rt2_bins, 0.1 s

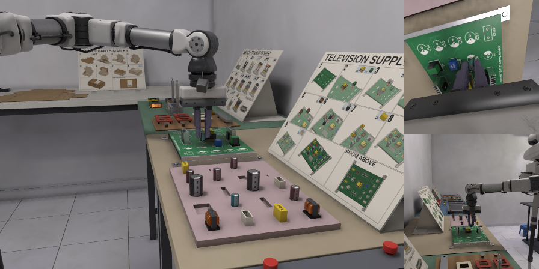R 670 234 61, 0 0 -100, -98 -21 0, 12. Base. Camera 659 -623 279, 1 97 -25, 100 -1 0

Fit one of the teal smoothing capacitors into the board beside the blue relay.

0 128 128 127 128 128 128 255 128 128 128
